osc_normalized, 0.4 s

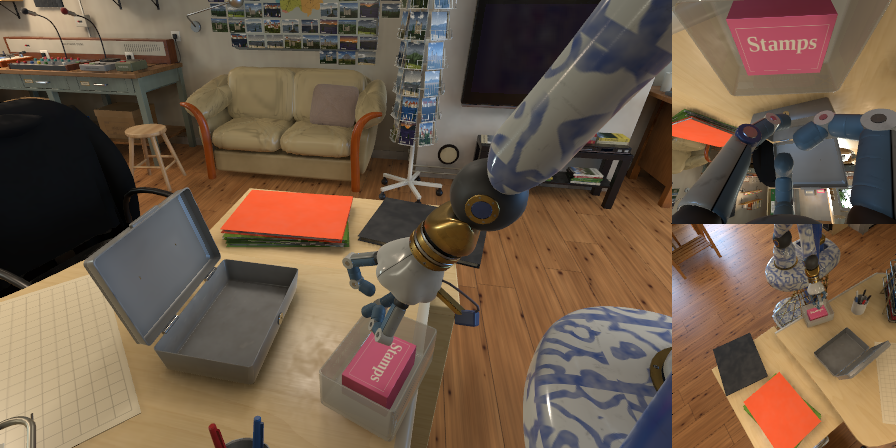R 134 414 137, 16 47 -87, -64 72 27, 10, tips 0 0 146, 17 9 108, -17 9 108. Camera -276 375 524, 84 18 -51, 21 -98 0

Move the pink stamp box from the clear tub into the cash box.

[-0.017, -0.075, -0.063, -0.017, -0.026, 0.026, 0.86, 0.000, 0.000, 0.000, 0.000, 0.000, 0.000, 0.000, 0.000, 0.000]
